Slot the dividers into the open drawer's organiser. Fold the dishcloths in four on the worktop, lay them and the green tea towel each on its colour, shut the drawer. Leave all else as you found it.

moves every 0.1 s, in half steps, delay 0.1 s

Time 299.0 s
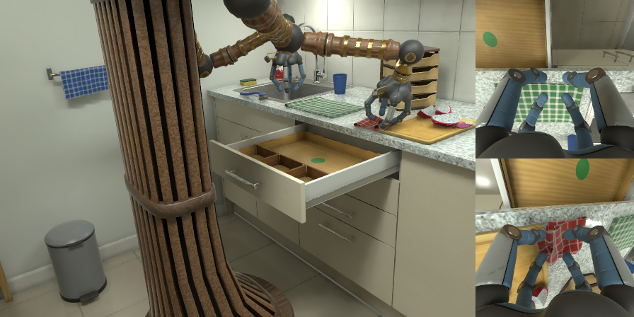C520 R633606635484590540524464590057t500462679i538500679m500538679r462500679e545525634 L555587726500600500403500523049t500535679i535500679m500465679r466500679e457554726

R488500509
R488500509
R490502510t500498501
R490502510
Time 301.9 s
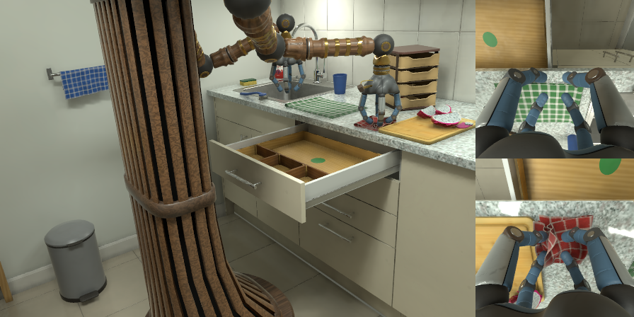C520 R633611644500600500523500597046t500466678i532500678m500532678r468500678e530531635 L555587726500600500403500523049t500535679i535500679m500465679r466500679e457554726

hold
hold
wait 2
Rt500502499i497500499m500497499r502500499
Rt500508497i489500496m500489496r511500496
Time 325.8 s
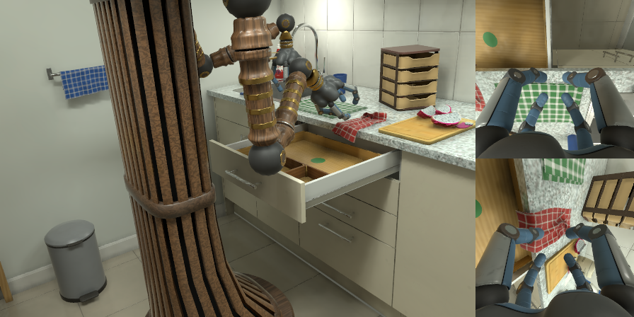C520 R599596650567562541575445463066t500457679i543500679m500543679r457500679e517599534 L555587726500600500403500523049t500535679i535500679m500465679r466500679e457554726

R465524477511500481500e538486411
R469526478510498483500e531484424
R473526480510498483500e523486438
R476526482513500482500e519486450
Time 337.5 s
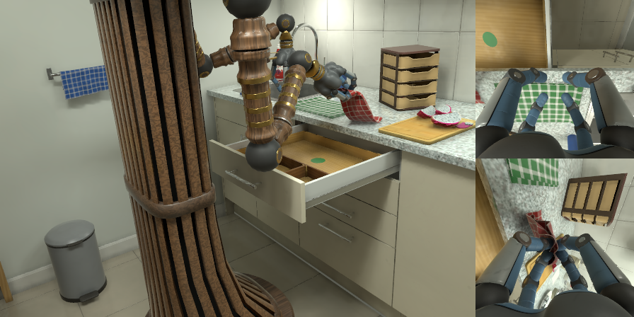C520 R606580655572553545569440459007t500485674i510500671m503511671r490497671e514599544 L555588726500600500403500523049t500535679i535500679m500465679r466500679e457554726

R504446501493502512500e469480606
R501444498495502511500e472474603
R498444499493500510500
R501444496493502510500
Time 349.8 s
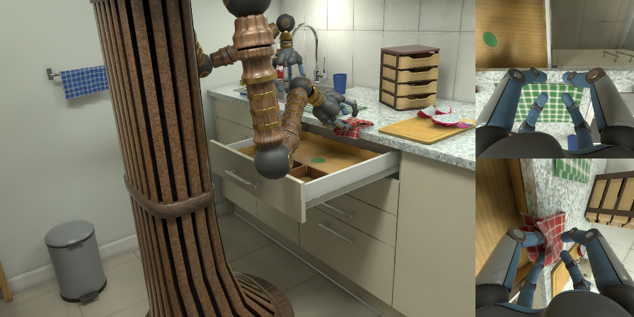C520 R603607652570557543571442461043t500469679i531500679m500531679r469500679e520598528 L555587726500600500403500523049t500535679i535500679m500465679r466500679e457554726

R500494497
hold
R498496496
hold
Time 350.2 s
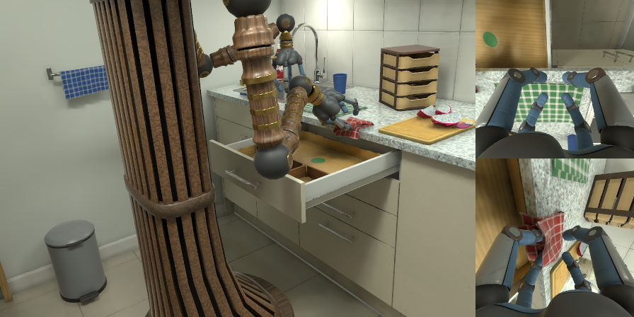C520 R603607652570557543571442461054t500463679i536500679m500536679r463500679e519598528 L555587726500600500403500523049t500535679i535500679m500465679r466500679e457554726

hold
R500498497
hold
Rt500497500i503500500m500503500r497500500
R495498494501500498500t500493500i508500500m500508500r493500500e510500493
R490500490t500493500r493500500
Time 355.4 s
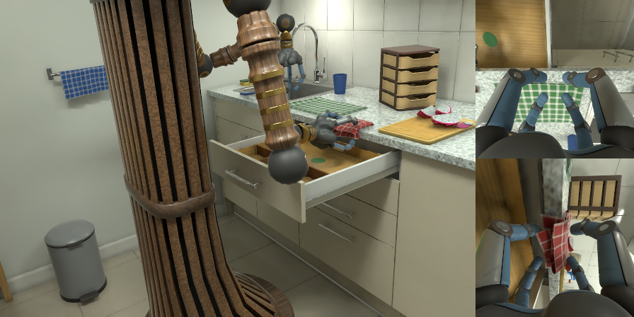C520 R602620650584517552548430446085t500447678i552500677m500552678r448500677e528595511 L555587726500600500403500523049t500535679i535500679m500465679r466500679e457554726

R496494495t500502501i498500501m500497501r502500501
R496494495t500498502i505500503m500506503r494500503
R496494495t500503500i497500500m500497500r503500500
R496494495t500507498i490500498m500490498r510500498
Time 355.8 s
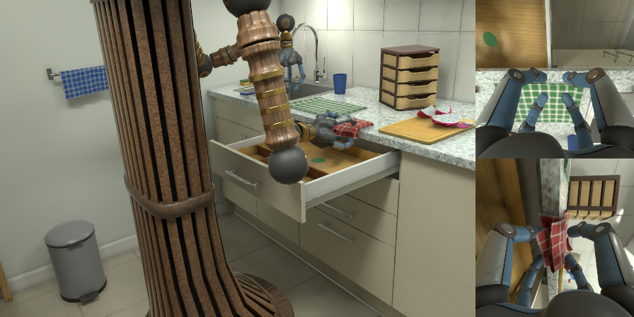C520 R601618649584517552548430446076t500452679i547500678m500547678r453500678e528595510 L555587726500600500403500523049t500535679i535500679m500465679r466500679e457554726

R496494495t500513496i481500494m500480494r520500494
R495494496t500518493i475500490m500475490r526500490
R495494496t500516494i479500491m500478491r522500491
R495494496t500509497i489500496m500489496r511500496
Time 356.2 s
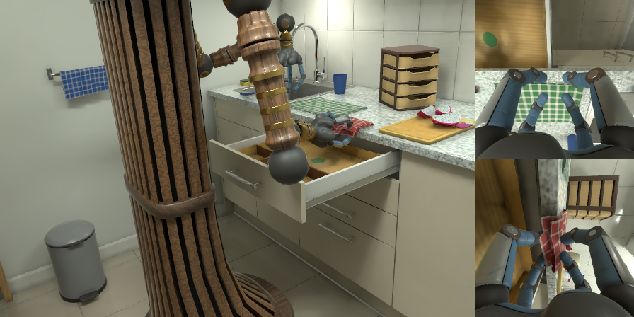C520 R600617649584517552548430446036t500469673i525500671m500524671r476500671e528594509 L555587726500600500403500523049t500535679i535500679m500465679r466500679e457554726

R496496495t500501502i500500503m500500502r500500502
R498496496t500497504i505500506m500505505r495500505
R498494496t500496503i507500505m500507505r493500505
Rt500499502i504500503m500504504r496500504
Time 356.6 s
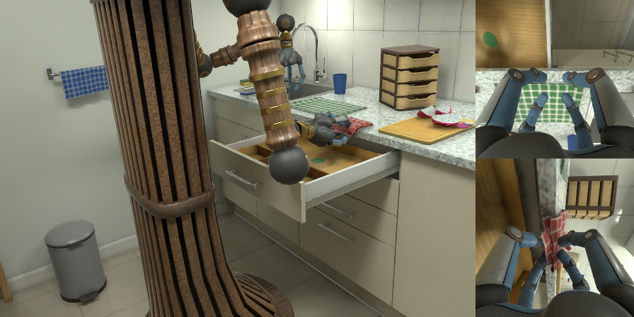C520 R600617648584517552547430446030t500471675i522500673m500521672r479500672e528594509 L555587726500600500403500523049t500535679i535500679m500465679r466500679e457554726

R498496496t500499501i503500502m500503502r497500502
R497494498t500501501i500500501m500500501r500500501
R497494498t500507498i491500496m500491496r509500496
R498494496t500508497i489500495m500490495r510500495
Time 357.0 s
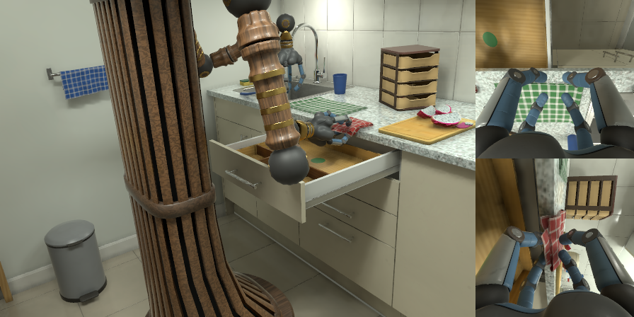C520 R599616648584517552548430446034t500471676i525500675m500524675r476500675e528594508 L555587726500600500403500523049t500535679i535500679m500465679r466500679e457554726

Rt500505499i493500498m500493498r507500498
Rt500499501i502500502m500501502r499500502
Rt500497503i506500504m500505504r495500504
Ri506500504m500506504r495500504
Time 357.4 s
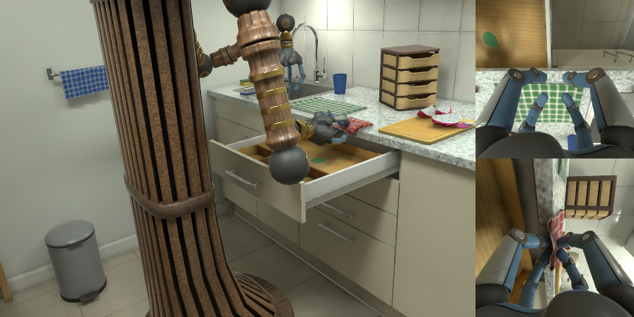C520 R599615648584517552548430446022t500476675i519500673m500518673r482500673e528594508 L555587726500600500403500523049t500535679i535500679m500465679r466500679e457554726

Rt500498502i505500503m500505503r495500503
hold
Rt500499501i502500501m500502501r497500501
Ri502500501m500502501r498500501
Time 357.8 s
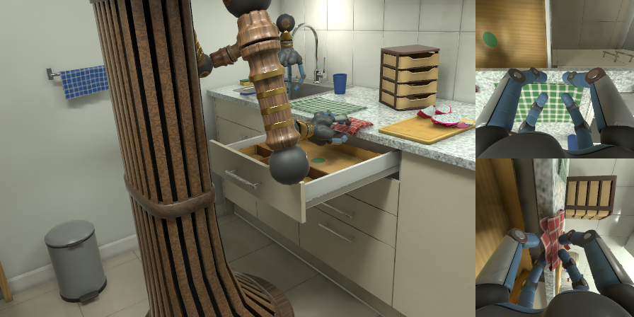C520 R599615648584517552547430446030t500473677i524500677m500523677r477500677e528594508 L555587726500600500403500523049t500535679i535500679m500465679r466500679e457554726

Rm500502501r498500501
R498498499502498501500t500499500
Rt500503499i496500499m500496499r504500499
R500496497t500505498i493500497m500493497r507500497
R500494497t500511495i485500493m500485492r516500492
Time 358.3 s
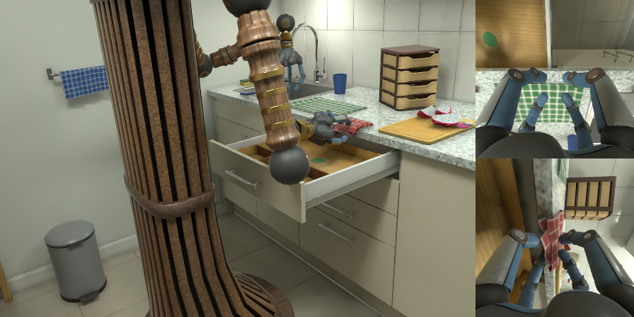C520 R599615648583518553548431446029t500474677i524500677m500523677r477500677e528594508 L555587726500600500403500523049t500535679i535500679m500465679r466500679e457554726

Rt500517491i477500486m500477486r524500486
R501496498t500522486i470500479m500470479r530500479
R501496498501500498500
R501496498t500518489i476499483m498474481r526502481
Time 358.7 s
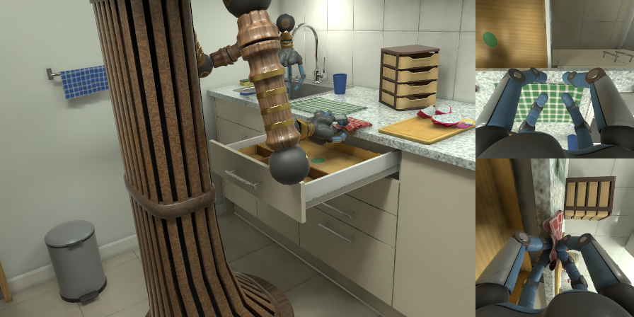C520 R599614648583517552548431446008t500484673i511501670m502512671r488498671e528594508 L555587726500600500403500523049t500535679i535500679m500465679r466500679e457554726

R501496498
hold
R501496498t500518488i475499482m498473480r527502480
R503496500
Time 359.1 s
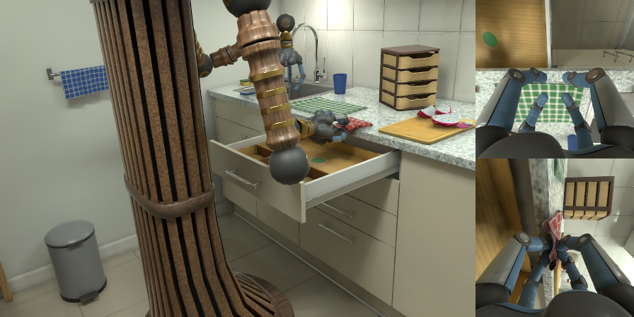C520 R600614649583517553548431446008t500485673i511502671m502512672r488498672e528594508 L555587726500600500403500523049t500535679i535500679m500465679r466500679e457554726

hold
R503498500
R503498500
R503498500
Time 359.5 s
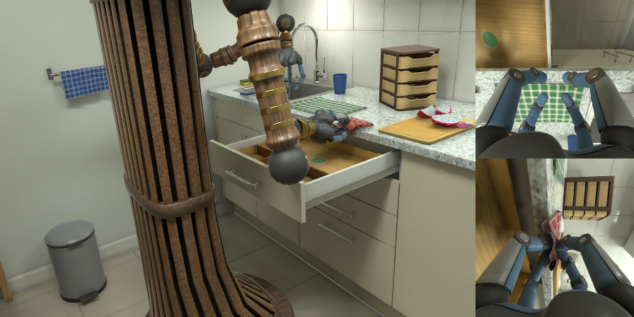C520 R600614649583517553548431446008t500484673i511501671m502512672r488498672e528594509 L555587726500600500403500523049t500535679i535500679m500465679r466500679e457554726

hold
R501498498
hold
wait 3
R498496496499500502500
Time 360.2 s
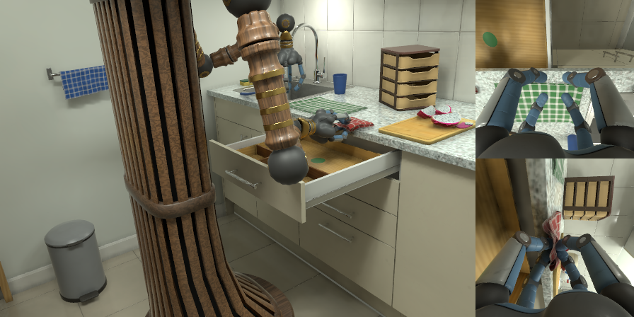C520 R601613649583517553548431446008t500484673i511501671m502512672r488498672e528594509 L555587726500600500403500523049t500535679i535500679m500465679r466500679e457554726

R497492498
R495486496496500505500
R491478496495500506500
R488470496493502510500
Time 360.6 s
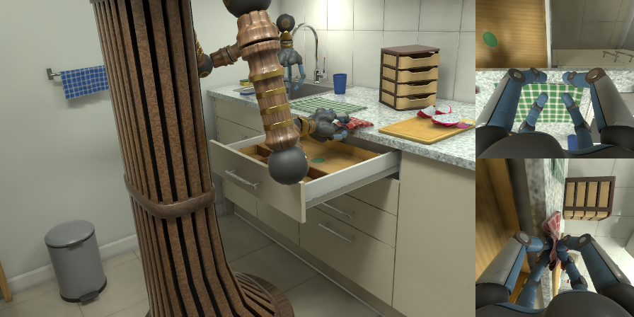C520 R600612649583519552549431447008t500484673i511501671m502512672r488498672e528594509 L555588726500600500403500523049t500535679i535500679m500465679r466500679e457554726

R486466495493502512500e501502508
R484462495492500514500
R480462497488500516500
R474468498487494515500
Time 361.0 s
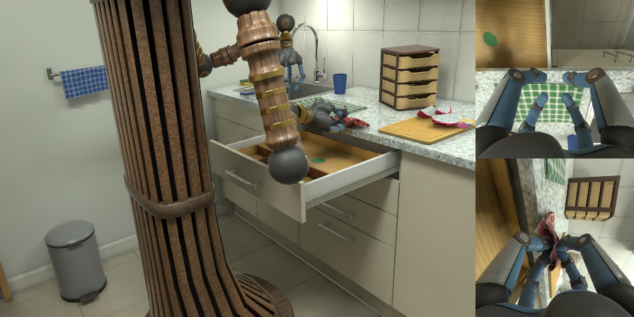C520 R597605649581531550556433452008t500484673i511501671m502512672r488498672e527595511 L555588726500600500403500523049t500535679i535500679m500465679r466500679e457554726

R470476500488488513500
R469482502487482511500
R468484504487478511500
R465484507487478511500e512498504
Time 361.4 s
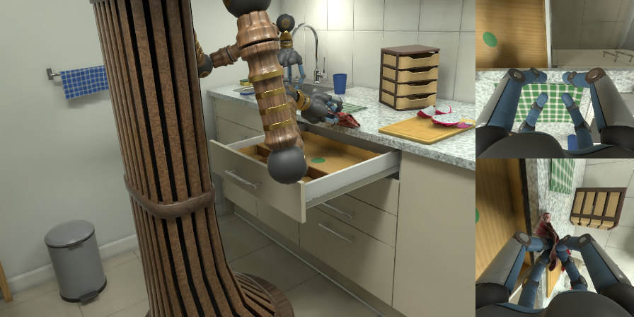C520 R590600650571544554567435465008t500484674i511501671m502512672r488498672e528595511 L555587726500600500403500523049t500535679i535500679m500465679r466500679e457554726

R465484511486478509500
R461486516486476509500
R461486516487476511500
R459486519488476509500
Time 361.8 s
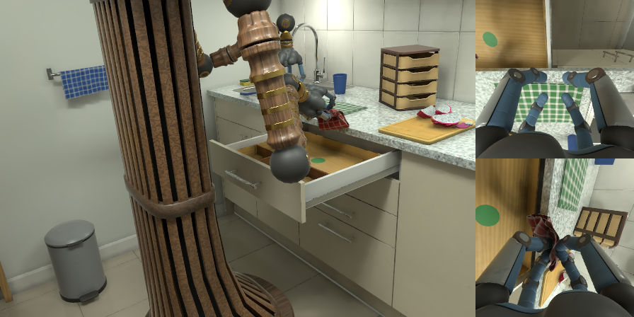C520 R581598653557555561576437485008t500484674i511501671m502512672r488498672e529595514 L555588726500600500403500523049t500535679i535500679m500465679r466500679e457554726

R459490519487476508500e469512542
R459490519486478509500m498473480
R456490520487478511500
R455492521487476511500
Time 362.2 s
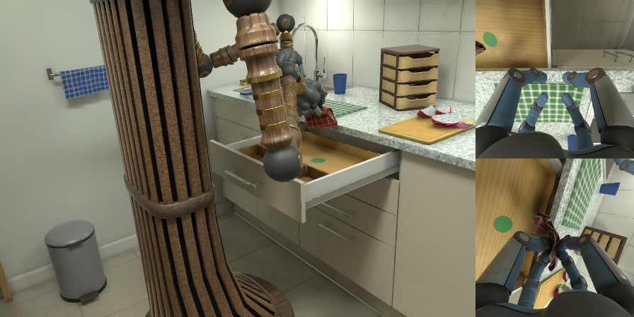C520 R573596658544564563581441502008t500484674i511501671m502512672r488498672e525597521 L555588726500600500403500523049t500535679i535500679m500465679r466500679e457554726

R456494520487476511500
R454494518486476509500
R453494517486476509500
R451494516487478511500
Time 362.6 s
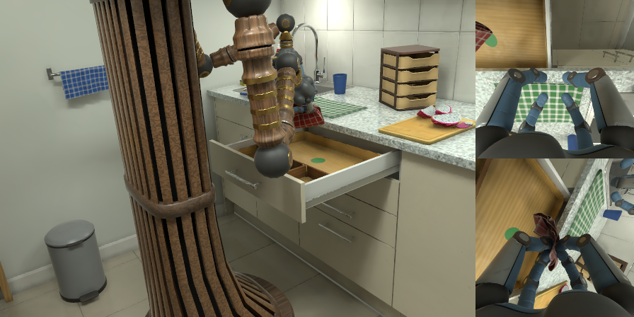C520 R562595663527573563583449523008t500484674i511501671m502512672r488497672e519598533 L555588726500600500403500523049t500535679i535500679m500465679r466500679e457554726

R452496515487478508500
R449498512486476505500
R445500511486474502500
R440504511488474499500t500519487
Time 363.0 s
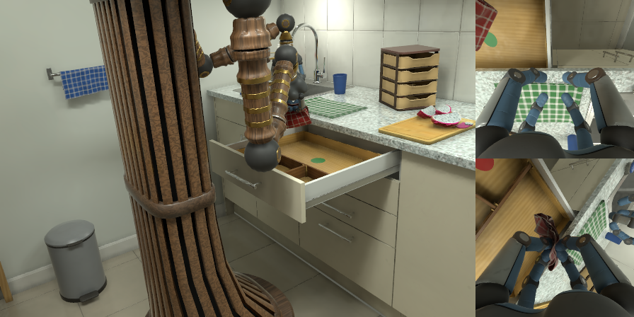C520 R551595667512580559580457542008t500484674i511501671m502512672r488497672e512598545 L555588726500600500403500523049t500535679i535500679m500465679r466500679e457554726

R436506510488474499500
R434506509488474499500
R432508508488474499500
R431512506488474499500
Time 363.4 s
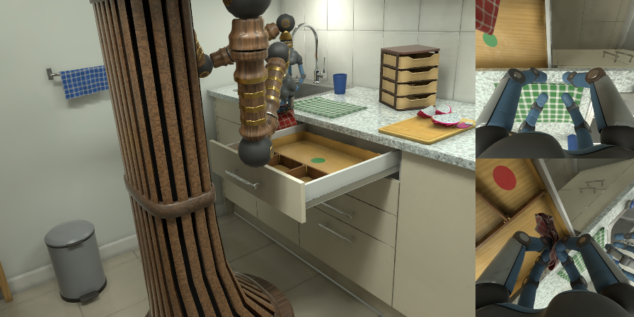C520 R535597670500585552567461563008t500484674i511501671m502512672r488497672e507597553 L555587726500600500403500523049t500535679i535500679m500465679r466500679e457554726

R430514504488474499500
R433516503487474501500
R436518503487474501500
R441520499488474499500
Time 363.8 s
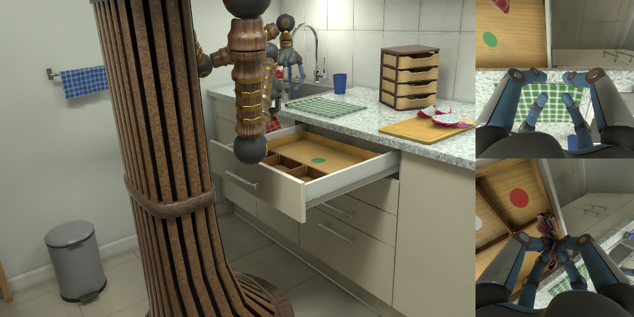C520 R520600671492590543553467578008t500484674i511501671m502512672r488497672e503596558 L555587726500600500403500523049t500535679i535500679m500465679r466500679e457554726

R445520497490474500500
R452524495490476500500
R460530493491480498500
R466538492492484497500
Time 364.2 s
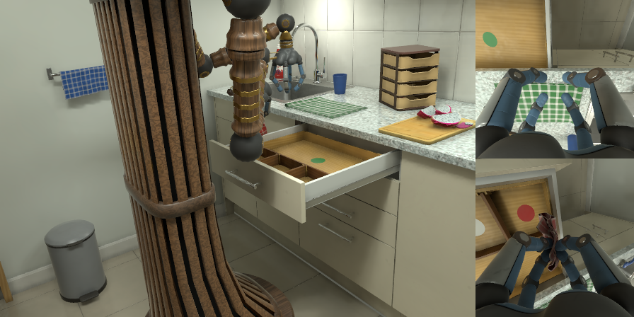C520 R509605671486593535539473588008t500484674i511501671m502512672r488497672e502596560 L555587726500600500403500523049t500535679i535500679m500465679r466500679e457554726

R472544492495488496500
R476544492497490498500
R482538494496492499500
R485530494497494500500
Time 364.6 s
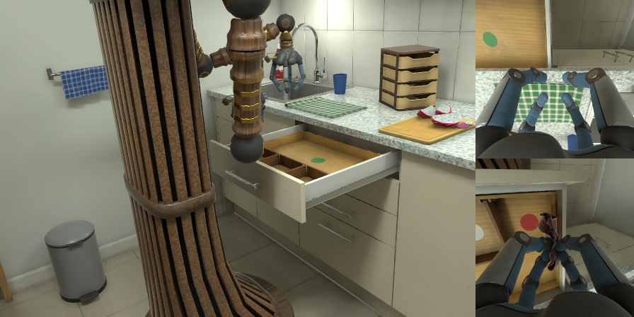C520 R503615670485594529529476593008t500484674i511501671m502512672r488497672e502596557 L555587726500600500403500523049t500535679i535500679m500465679r466500679e457554726

R489524495498494499500
R494518495
R495510496500498500500
hold
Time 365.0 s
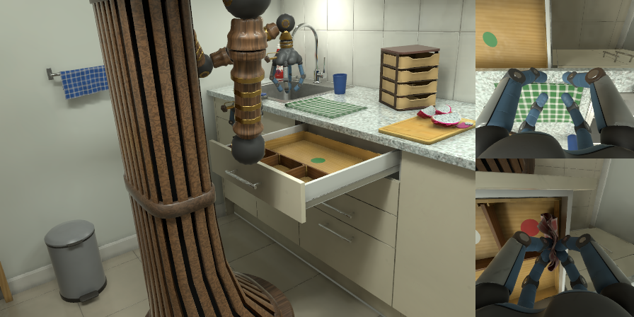C520 R500621669484595526525478594008t500484674i511501671m502512672r488497672e503597555 L555587726500600500403500523049t500535679i535500679m500465679r466500679e457554726

hold
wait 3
R498500499
R497504500
R495510504
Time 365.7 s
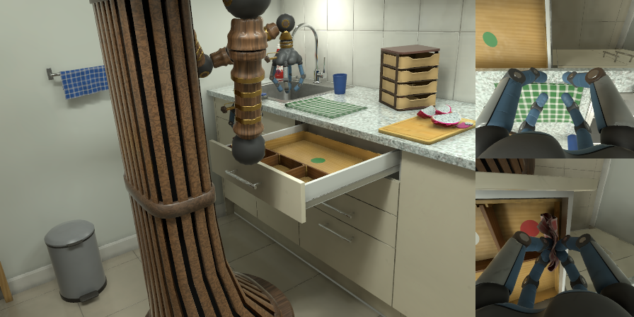C520 R500621669484595526525478594008t500484674i511501671m502512672r488497672e503597555 L555587726500600500403500523049t500535679i535500679m500465679r466500679e457554726

R494514505502500501500
R495518504504500501500
R496520502504500501500
R498520499
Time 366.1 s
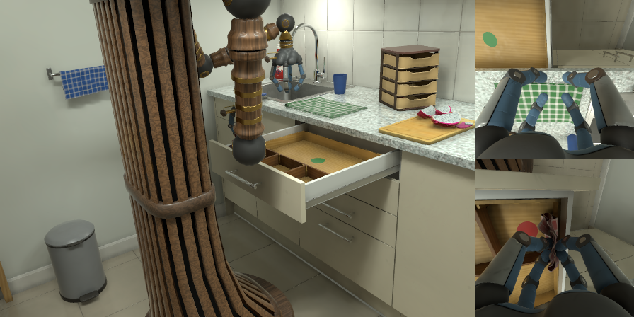C520 R499625671483595528525477594008t500484674i511501671m502512672r488497672e503597555 L555588726500600500403500523049t500535679i535500679m500465679r466500679e457554726

R502518494
R508516486
R511514481498500499500
R512514477
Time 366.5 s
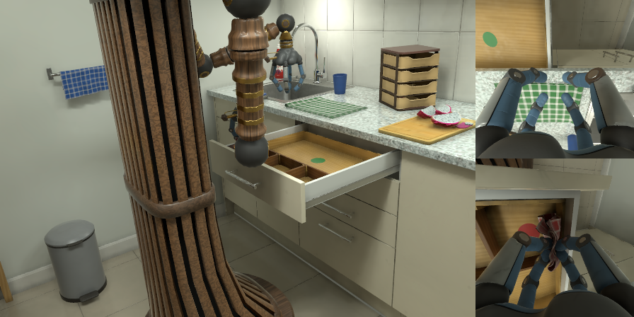C520 R500630669483595528525477594008t500484674i511501671m502512672r488497672e506598551 L555587726500600500403500523049t500535679i535500679m500465679r466500679e457554726

R513514475498498499500
R513514475498498499500
R512514477497500498500
R511516478
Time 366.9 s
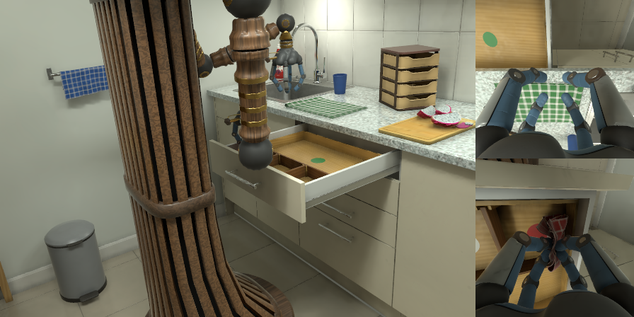C520 R503633664484595526524478595008t500484674i511501671m502512672r488497672e509598546 L555587726500600500403500523049t500535679i535500679m500465679r466500679e457554726

R511516481497500498500
R511516481
R510516480497500498500
R510516480
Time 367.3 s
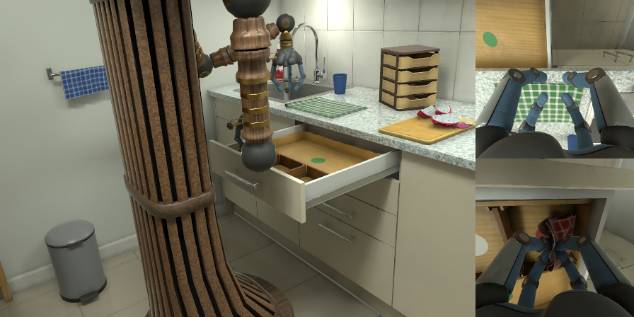C520 R506637660486596524524480595008t500484674i511501671m502512672r488497672e511599543 L555588726500600500403500523049t500535679i535500679m500465679r466500679e457554726

R511516481498500499500
R510514483498500499500
R508512486498500499500
R504506491498500499500
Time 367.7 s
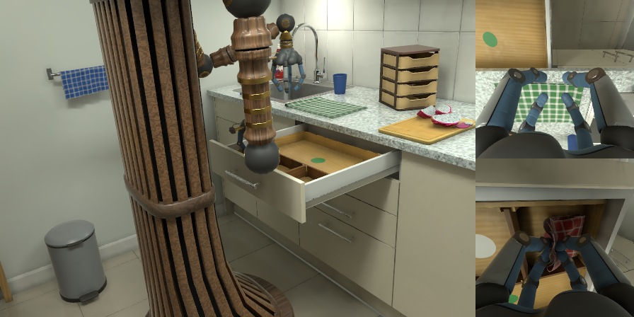C520 R508640657486596523524481595008t500484674i511501671m502512672r488497672e512599540 L555587726500600500403500523049t500535679i535500679m500465679r466500679e457554726

R502502494
hold
R501500498
hold
hold
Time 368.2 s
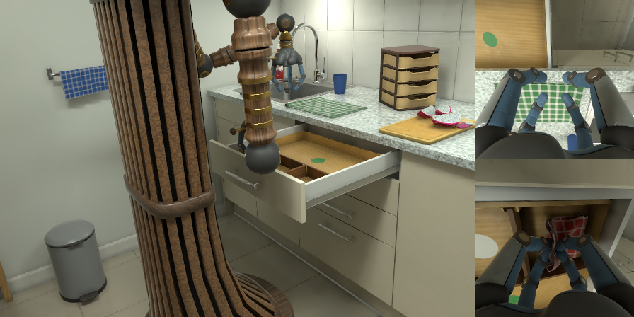C520 R508641656487597522524481595008t500484674i511501671m502512672r488497672e513599539 L555587726500600500403500523049t500535679i535500679m500465679r466500679e457554726

R497498498
R497498498499500502500r527503480
R500496497t500513493i483499490m498481489r519503488
Rt500499500i502499501m498500500r500503500
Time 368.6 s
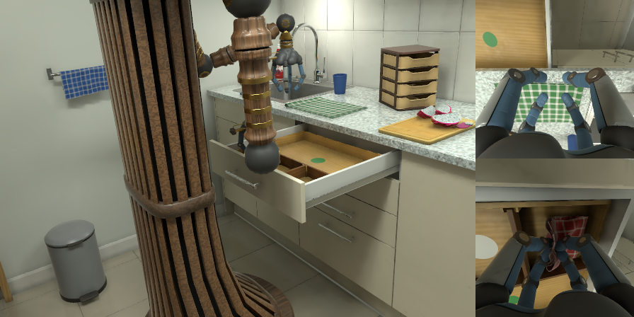C520 R508641656486597522524482595008t500484674i511501671m502512672r488497672e512599540 L555587726500600500403500523049t500535679i535500679m500465679r466500679e457554726

R500496497t500489504i516499507m498515506r485503506
Rt500489504i517499507m498516506r485503506
R501496496t500486504i520499506m499519505r481502505
R501496496t500495501i508500502m500508502r492500502
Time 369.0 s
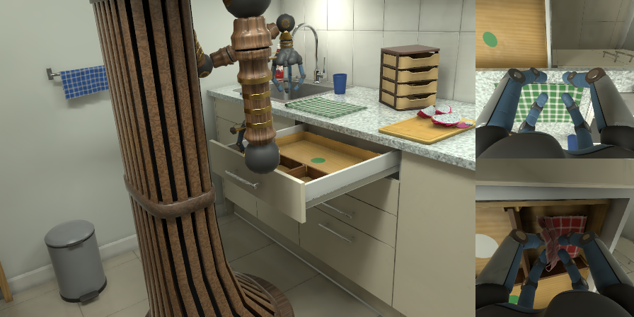C520 R508640656486597522524482595032t500473678i525500678m500525678r475500678e512599540 L555587726500600500403500523049t500535679i535500679m500465679r466500679e457554726

Rt500494500i507500500m500507500r493500500
R500496497t500498500i502500500m500502500r498500500
Rt500494500i506500500m500506500r494500500
R500496497
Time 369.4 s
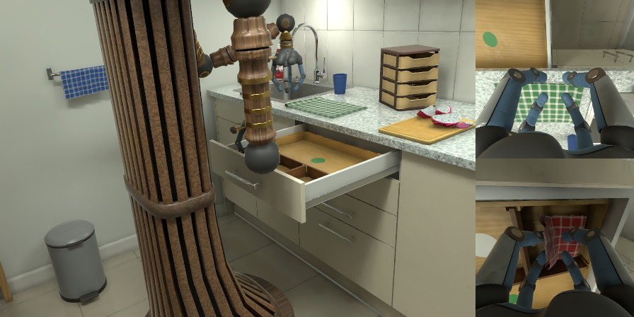C520 R509640656486597522524482595047t500467679i533500679m500533679r467500679e512599540 L555587726500600500403500523049t500535679i535500679m500465679r466500679e457554726

R498496496
R500496497
R500496497
hold
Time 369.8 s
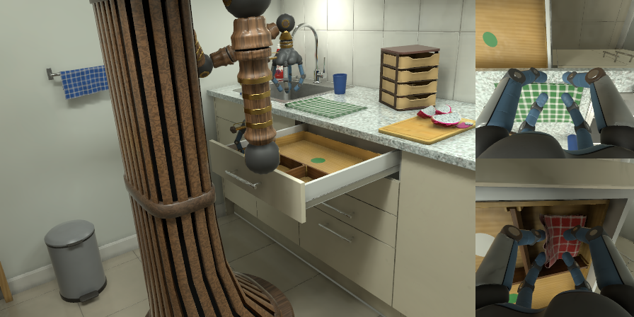C520 R509639656486597522524482595055t500463679i537500679m500537679r463500679e512599540 L555587726500600500403500523049t500535679i535500679m500465679r466500679e457554726

hold
R500500497
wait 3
R501496496
R503494492
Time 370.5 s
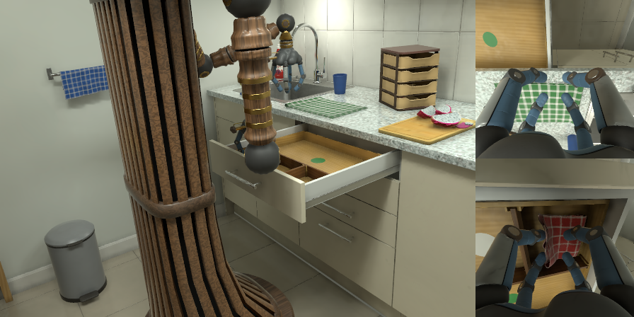C520 R509639656486597522524482595055t500463679i537500679m500537679r462500679e512599540 L555587726500600500403500523049t500535679i535500679m500465679r466500679e457554726

R507490488
R509486484
R510482483
R510478480501500498500
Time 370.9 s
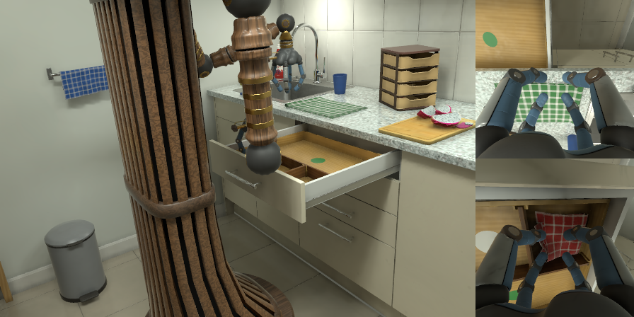C520 R510637653486597522524482595055t500463679i537500679m500537679r462500679e513599538 L555587726500600500403500523049t500535679i535500679m500465679r466500679e457554726

R511478478
R511476478
R511476481
R510476483
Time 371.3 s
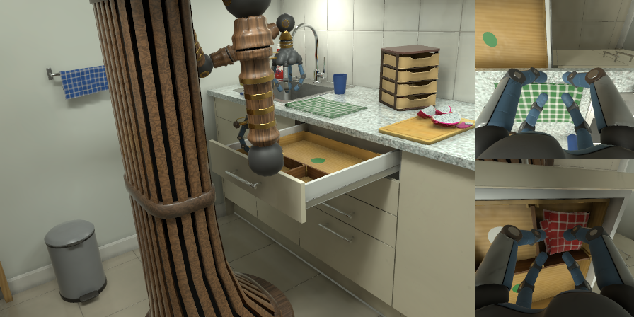C520 R513632649487597522524481595055t500463679i537500679m500537679r462500679e515599535 L555587726500600500403500523049t500535679i535500679m500465679r466500679e457554726

R509476484
R509474484
R508474486
R507472488
